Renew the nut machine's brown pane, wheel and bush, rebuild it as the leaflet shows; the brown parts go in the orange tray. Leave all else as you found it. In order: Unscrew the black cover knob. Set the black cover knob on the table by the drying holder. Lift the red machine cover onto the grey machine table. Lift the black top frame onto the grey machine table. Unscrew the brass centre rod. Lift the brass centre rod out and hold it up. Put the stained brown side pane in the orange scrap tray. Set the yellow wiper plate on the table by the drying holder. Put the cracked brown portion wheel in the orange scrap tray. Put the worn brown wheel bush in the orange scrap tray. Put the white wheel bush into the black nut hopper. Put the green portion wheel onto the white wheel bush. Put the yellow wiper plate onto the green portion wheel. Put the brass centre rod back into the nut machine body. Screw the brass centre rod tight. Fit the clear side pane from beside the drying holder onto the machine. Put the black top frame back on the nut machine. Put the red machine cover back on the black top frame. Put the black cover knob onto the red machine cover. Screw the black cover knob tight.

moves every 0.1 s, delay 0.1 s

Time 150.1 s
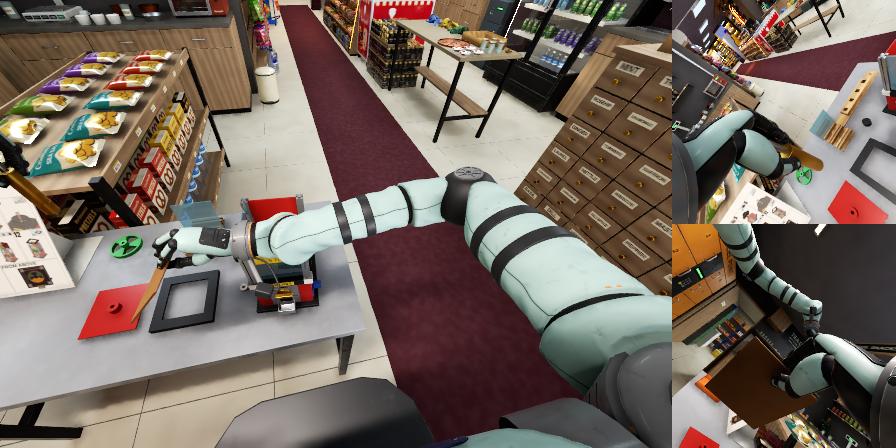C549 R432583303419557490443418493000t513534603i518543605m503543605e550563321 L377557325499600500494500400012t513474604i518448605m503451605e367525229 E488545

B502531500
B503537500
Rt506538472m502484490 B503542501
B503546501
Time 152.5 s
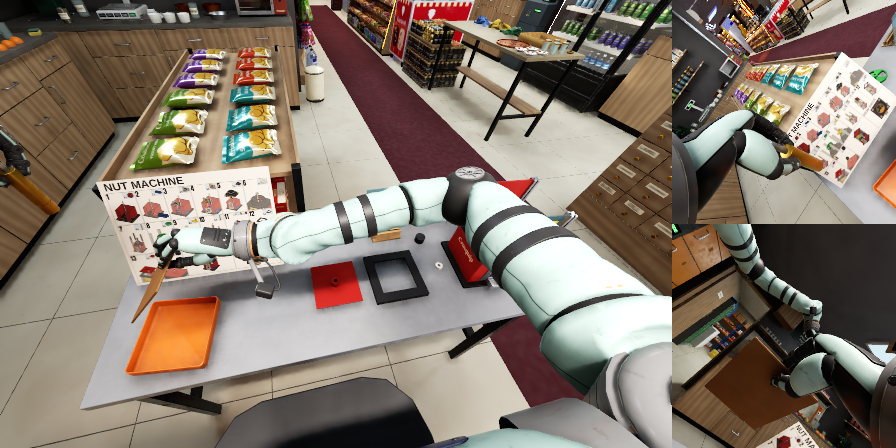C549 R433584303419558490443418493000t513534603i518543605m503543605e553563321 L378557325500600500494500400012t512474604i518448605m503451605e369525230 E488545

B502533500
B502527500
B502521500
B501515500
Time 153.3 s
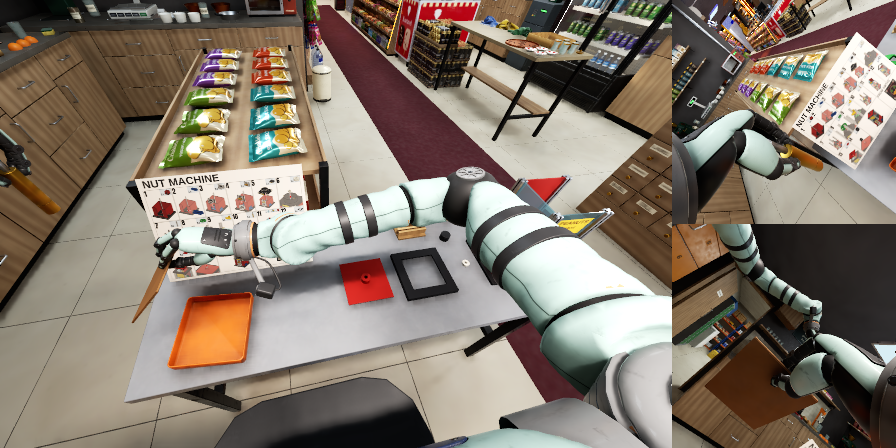C549 R433584303419558490443418493000t513534603i518543605m503543605e554563321 L378557325500600500494500400012t512474604i518448605m503451605e369525230 E488545

R499521498
R497536499
R496548500500501500500e489520492
R497555500
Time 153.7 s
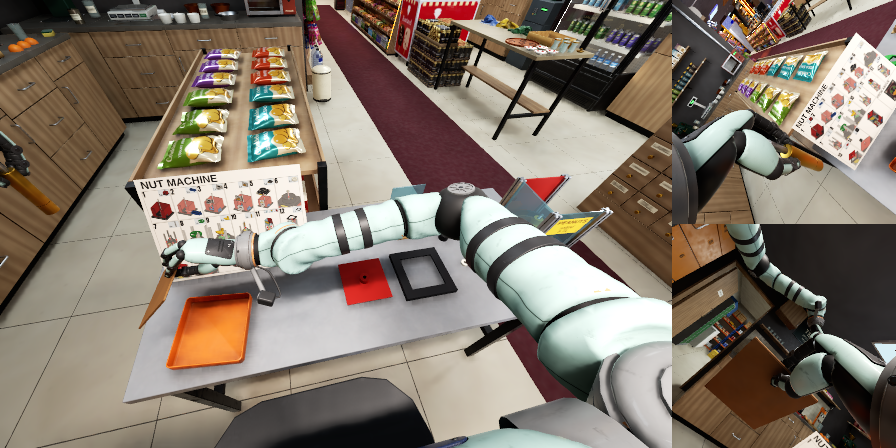C549 R432593303419557490443418493000t513534603i518543605m503543605e551571319 L377557325500600500494500400012t512474604i518448605m503451605e368525229 E488545

R498557500
R499556500
R499552500
R500539499t505538473i497468478m502484489
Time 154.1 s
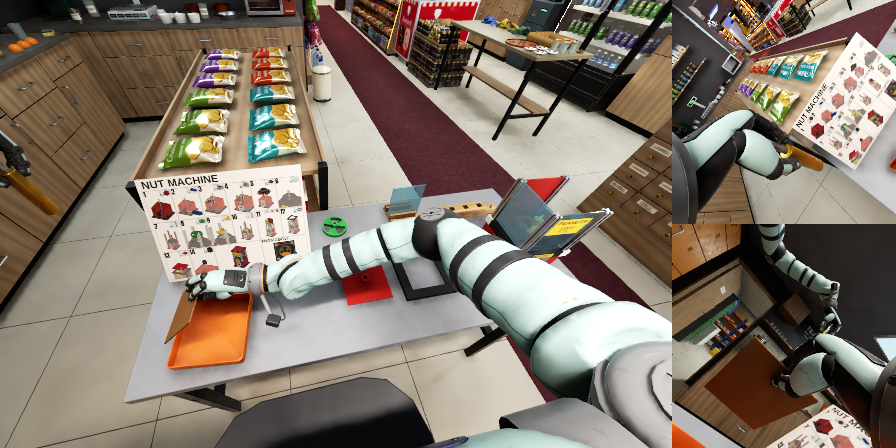C549 R430619304418557490443418494000t513534603i518543605m503543605e543580314 L377557325500600500494500400012t512474604i518448605m503451605e368525229 E488545

R501526499
R501513499
hold
hold
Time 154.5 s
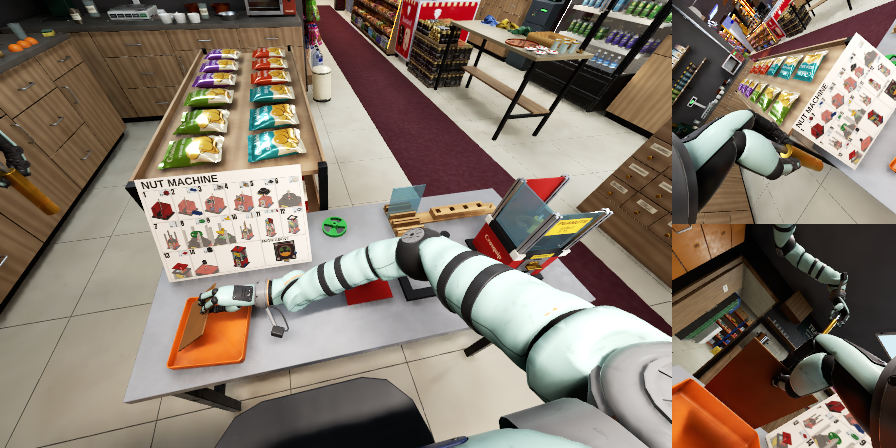C549 R430633304418557491443418494000t513534603i518543605m503543605e538586309 L377557325500600500494500400012t512474604i518448605m503451605e369525229 E488545

hold
hold
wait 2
R501498500 Lt502486496m500504498
hold
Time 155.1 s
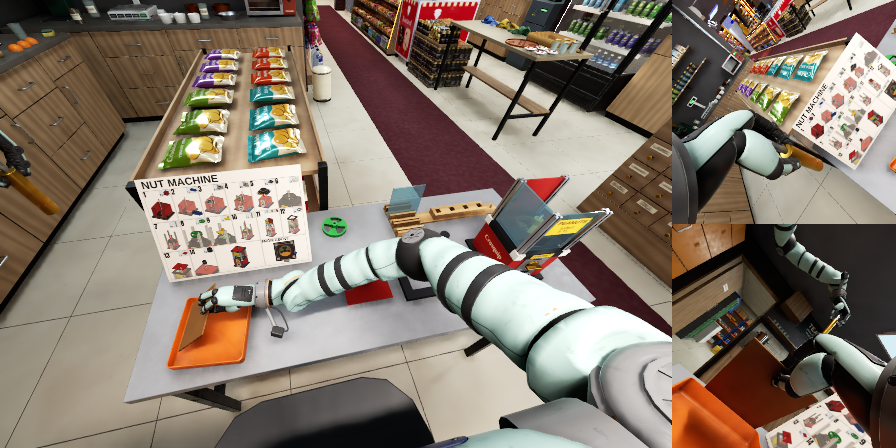C549 R430633304419557491443418494000t513534603i518543605m503543605e539586309 L377557325500600500494500400012t512474604i518448605m503451605e368525230 E488545

hold
hold
R500503499500499500500
R498508498500497500500
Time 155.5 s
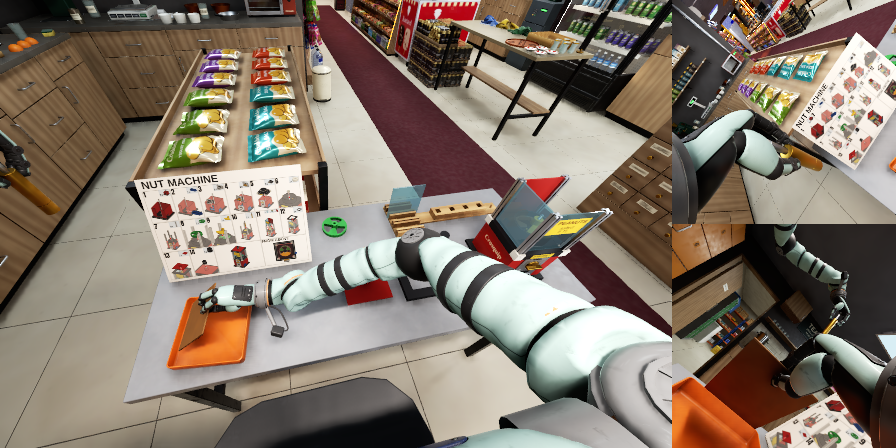C549 R429633304419557491443418494000t513534603i518543605m503543605e538586309 L377557325500600500494500400012t512475604i518448605m503452605e368525229 E488545

R499512498
R501514499
R501512499
R501508499
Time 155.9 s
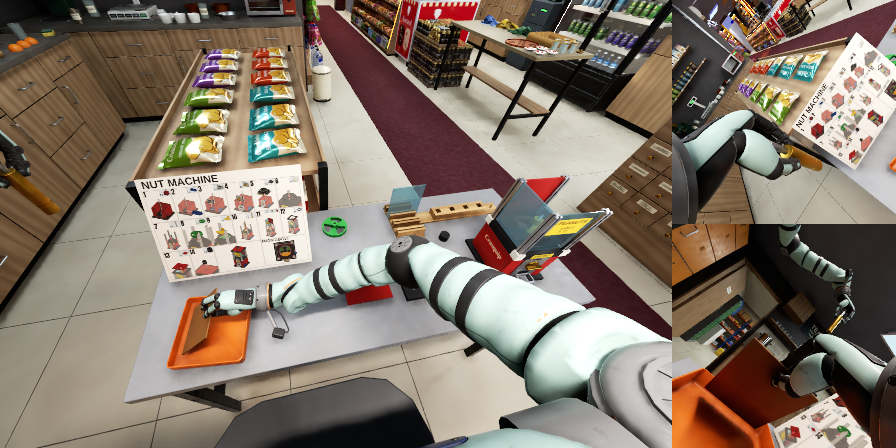C549 R429639304419557489443418492000t513534603i518543605m503543605e534588307 L377557325500600500494500400012t512475604i518448605m503452605e369525229 E488545

R502503499
Re496498500
hold
hold
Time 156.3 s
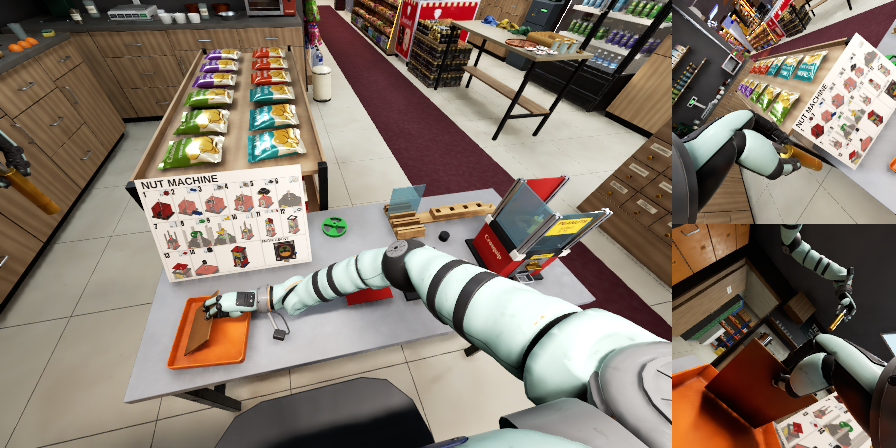C549 R429641304419557489443418492000t513534603i518543605m503543605e532589306 L377557325500600500494500400012t512475604i518448605m503452605e368525230 E488545

Rt504530482i498475484m501487492
Rt501511496i499491496m501495498
Rt500499500i500501500m500501500
hold
